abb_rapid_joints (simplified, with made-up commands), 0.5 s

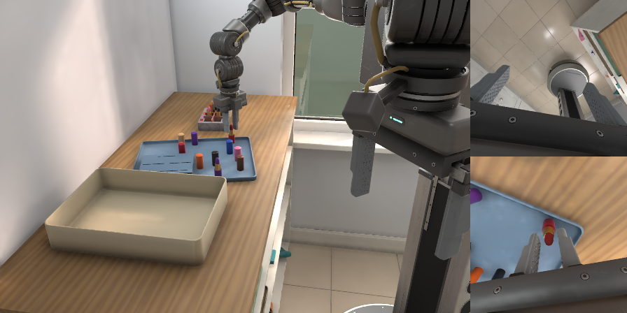R joints 82 88 -114 104 -59 -7 0, 302 -596 923, 0 0 -100, -97 -23 0, 27. L joints 132 35 -134 83 -78 35 128, 562 393 1259, 0 0 -100, 0 -100 0, 110. Torso joints 866. Base. Camera 868 657 1519, -37 -81 -46, -90 43 -3
T_ROB_R: MoveAbsJ [81.5,87.9,-113.7,103.6,-58.9,-7.4,0.5], v10, fine, tool0;
T_ROB_R: g_MoveTo 26.8;
T_ROB_L: MoveAbsJ [132.3,34.8,-134.2,82.9,-78.0,35.3,128.4], v10, fine, tool0;
T_ROB_L: g_MoveTo 110.0;
Set_torso [865.5];
Set_base [0.0,0.0,0.0];

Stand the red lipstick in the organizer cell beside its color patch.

T_ROB_R: MoveAbsJ [80.3,87.3,-114.4,102.7,-56.7,-7.5,0.0], v20, fine, tool0;
T_ROB_L: MoveAbsJ [132.2,34.7,-134.2,82.8,-78.0,35.4,128.4], v10, fine, tool0;
Set_base [0.1,0.0,0.0];
